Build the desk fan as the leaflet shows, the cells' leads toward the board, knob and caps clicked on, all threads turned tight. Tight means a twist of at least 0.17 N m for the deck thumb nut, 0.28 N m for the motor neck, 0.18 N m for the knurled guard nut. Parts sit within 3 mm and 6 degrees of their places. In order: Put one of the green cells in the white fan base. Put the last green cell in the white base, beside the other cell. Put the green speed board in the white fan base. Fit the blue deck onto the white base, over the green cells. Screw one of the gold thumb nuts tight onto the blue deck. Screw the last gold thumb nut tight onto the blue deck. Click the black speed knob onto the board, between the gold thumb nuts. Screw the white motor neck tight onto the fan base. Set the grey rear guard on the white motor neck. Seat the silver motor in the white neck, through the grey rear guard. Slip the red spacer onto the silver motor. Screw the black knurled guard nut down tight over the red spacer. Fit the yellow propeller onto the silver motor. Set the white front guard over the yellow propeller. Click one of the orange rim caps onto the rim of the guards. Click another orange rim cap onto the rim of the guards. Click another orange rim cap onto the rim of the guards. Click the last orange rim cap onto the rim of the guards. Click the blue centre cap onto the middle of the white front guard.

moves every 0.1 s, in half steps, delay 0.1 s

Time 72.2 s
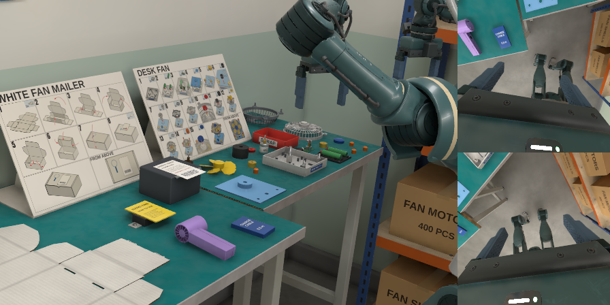C519 R629598683500600500588500548110e703556690 L559601625500600500588499547110e535546553

hold
R500494500 L500494500
R500480500e500482500 L500480500e500482500
R500464500e500464500 L500464500e500464500
R500458500e500456500 L500458500e500456500
R500462500e500460500 L500462500e500460500
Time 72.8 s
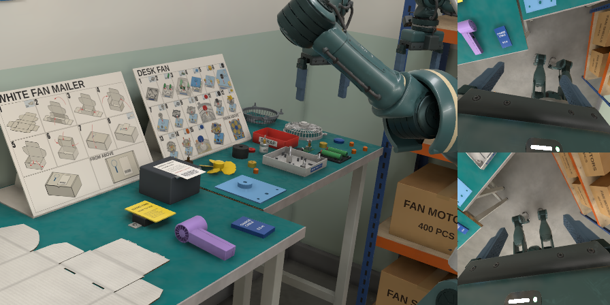C519 R629591683499600500588501548110e703550690 L559594625500600501588499547110e535540553

R500472500e500470502 L500474500e498468500
Re500486502 L500490500
hold
hold
hold
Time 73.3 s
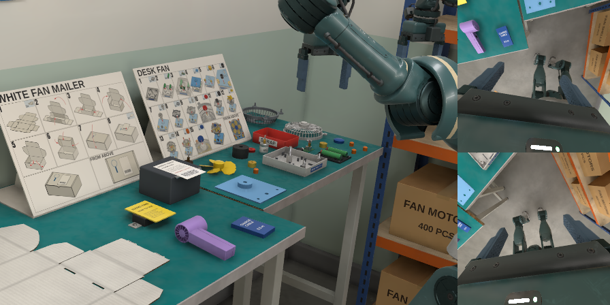C519 R629588683500600500588500548110e703546690 L559591625500600500588500547110e535536553

hold
B500500501
B501500506
B502499514
B503498523
B503498532
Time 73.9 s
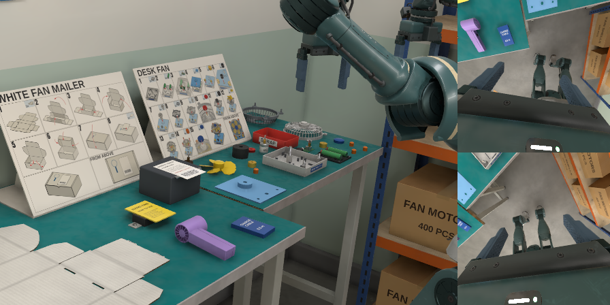C519 R626588683500600500586501550110e701546691 L557591623500600500587499549110e535536551

B504498540
B505497548
B507497555
B508497562
B508497567
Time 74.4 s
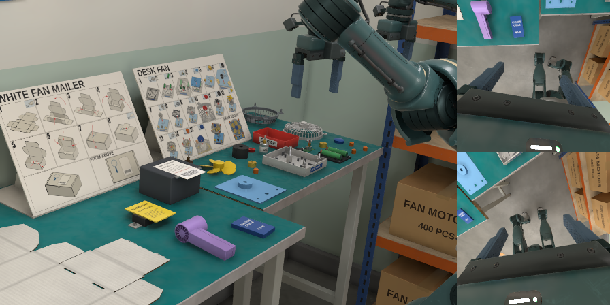C519 R608588680500600500576501565110e682546701 L552591608500600501577499564110e542536535

B508496572
B508496575
B509496578
B509496580
B509495581
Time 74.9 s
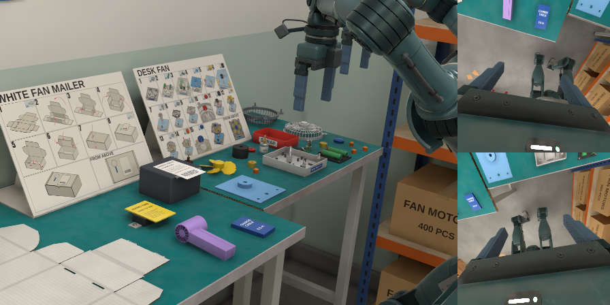C519 R582588668500600500555500584110e648546709 L548591584500600501556499583110e559536511

B509495580
B510496580
B509496577
B509496574
B508496570
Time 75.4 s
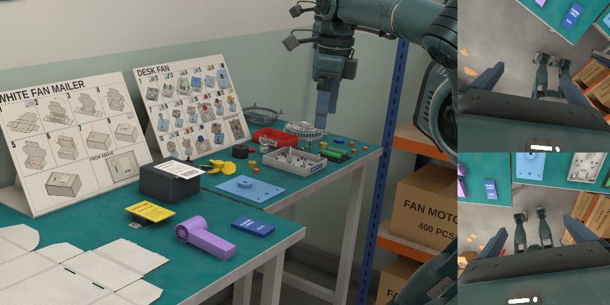C519 R559588648500600500527500596110e609546707 L551591557500600501528499596110e584536491

B507497565
B507497560
B506497553
B505497545
B504498537
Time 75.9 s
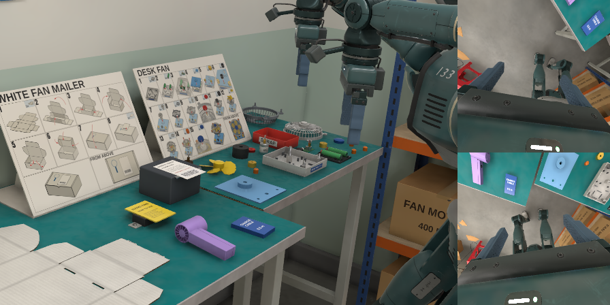C519 R546588629500600500504500600110e580546697 L559591539500600501505499600110e607536482

B504498529
B503499521
B501499512
hold
hold
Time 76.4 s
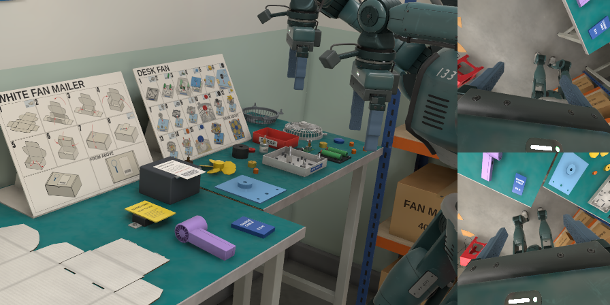C519 R542588621500600500496500600110e569546691 L563591532500600501497499600110e617536479

hold
hold
hold
hold
R512514526
R522532554500502500500
